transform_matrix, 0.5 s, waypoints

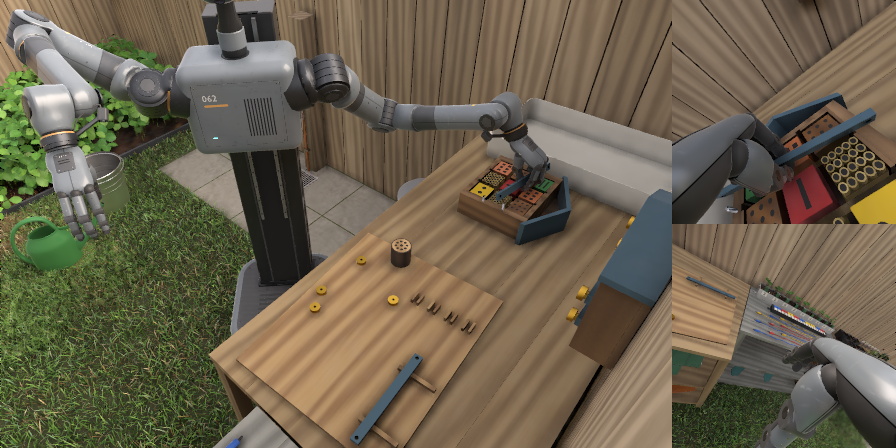R 451 -260 324, 0 1 -100, 94 34 1, 96, tips 17 -13 122, 29 106 123, 6 107 125, -18 107 121. L 167 746 88, 4 0 -100, -70 -72 -3, 0, tips 17 -43 122, 24 -53 124, 6 -50 123, -13 -40 64. Base. Camera 1196 232 946, -73 -1 -68, 3 100 -5
right matrix: -0.336 0.942 0.003 0.451 0.942 0.336 0.007 -0.260 0.005 0.005 -1.000 0.324; gripper: 0.096; thumb: 0.017 -0.013 0.122; index: 0.029 0.106 0.123; middle: 0.006 0.107 0.125; ring: -0.018 0.107 0.121
left matrix: 0.716 -0.697 0.037 0.167 -0.698 -0.716 0.005 0.746 0.023 -0.029 -0.999 0.088; gripper: 0.000; thumb: 0.017 -0.043 0.122; index: 0.024 -0.053 0.124; middle: 0.006 -0.050 0.123; ring: -0.013 -0.040 0.064
base: 0.000 0.000 0.000

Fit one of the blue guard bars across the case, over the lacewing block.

left matrix: 0.716 -0.697 0.037 0.167 -0.698 -0.716 0.005 0.747 0.024 -0.029 -0.999 0.092; thumb: 0.019 -0.059 0.115; index: 0.023 -0.044 0.121; middle: 0.006 -0.045 0.120; ring: -0.013 -0.040 0.059
